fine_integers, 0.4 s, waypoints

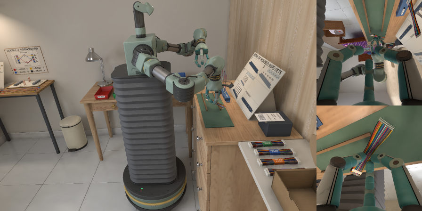R 446 -249 1017, 2 16 -99, -78 -62 -12, 10, tips 0 -17 147, 9 7 146, -9 7 146. L 413 18 1164, -2 -70 -71, 93 25 -27, 26, tips 0 21 147, 18 -11 146, -18 -11 147. Base. Camera 228 -1411 1588, -9 89 -45, 99 5 -9
44550,-24949,101707,-26931,12913,728,1023,0,-1686,14735,929,662,14634,-883,667,14638,41337,1792,116350,14551,21268,-8926,2630,0,2095,14688,1833,-1088,14647,-1817,-1088,14681,0,0,0

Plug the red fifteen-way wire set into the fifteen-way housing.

44013,-22590,103316,-27783,2580,-175,0,0,-1393,14609,748,378,14503,-765,446,14544,42595,-3005,116538,6960,27064,-11284,2616,0,2085,14607,1850,-1090,14647,-1812,-1082,14685,-4,-4,-4
